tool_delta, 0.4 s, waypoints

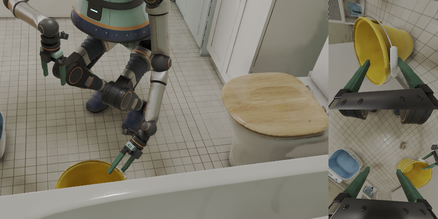R -329 971 1190, 0 100 0, 85 0 -52, 80. L -59 1267 973, -54 66 -52, 45 75 48, 80. Camera 1527, 8 67 73, 99 -11 0

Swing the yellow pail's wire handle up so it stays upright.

R500500500 L502472469500500500500
